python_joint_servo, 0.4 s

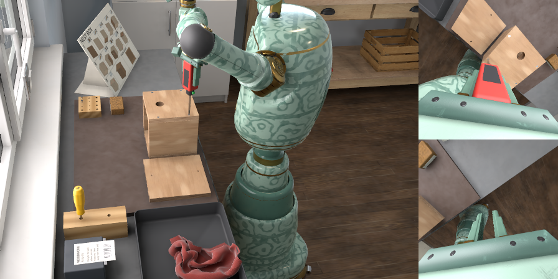R joints 131 66 -124 113 132 -98 72, 424 -341 287, 2 2 -100, 0 -100 -2, 20. L joints 141 40 -114 134 146 -88 159, 303 149 348, 1 1 -100, 77 -63 -1, 42. Torso joints 368. Base. Camera 33 1634 1215, 10 -80 -59, -98 -17 6
right.servo_j([2.281, 1.144, -2.165, 1.967, 2.304, -1.716, 1.263])
right.gripper.move(0.020)
left.servo_j([2.469, 0.695, -1.983, 2.347, 2.557, -1.542, 2.781])
left.gripper.move(0.042)
torso.move(0.368)
base.move(0.000, 0.000, 0.000)

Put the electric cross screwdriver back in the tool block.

right.servo_j([2.280, 1.140, -2.164, 1.963, 2.306, -1.716, 1.262])
left.servo_j([2.443, 0.702, -1.988, 2.359, 2.520, -1.528, 2.766])
left.gripper.move(0.032)
